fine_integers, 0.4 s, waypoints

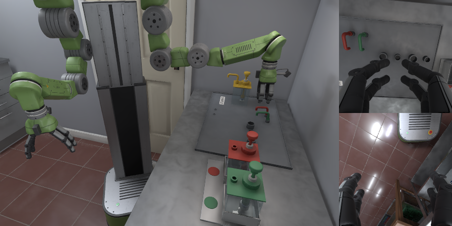R 373 -265 956, 0 0 -100, 0 100 0, 126, tips 18 -74 147, 18 74 147, -18 74 147, -18 -74 147. L 292 655 1017, 4 5 -100, 89 -46 1, 22, tips 18 19 147, 18 -19 147, -18 -19 147, -18 19 147. Base. Camera 1026 46 1454, -84 18 -52, 21 98 -1
37292,-26545,95623,-1,-31403,-7,12610,1844,-7384,14667,1842,7366,14673,-1842,7366,14673,-1842,-7366,14673,29195,65531,101670,-26608,-16233,-964,2167,1837,1889,14682,1842,-1878,14688,-1842,-1856,14664,-1842,1877,14687,0,0,0

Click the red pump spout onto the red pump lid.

37312,-26514,95620,-2,-31389,4,12610,1844,-7381,14668,1842,7362,14674,-1842,7362,14675,-1842,-7362,14675,18611,74519,95731,-26597,-15781,-1262,2204,1837,1885,14696,1842,-1916,14698,-1842,-1880,14679,-1842,1915,14698,-3,0,-5
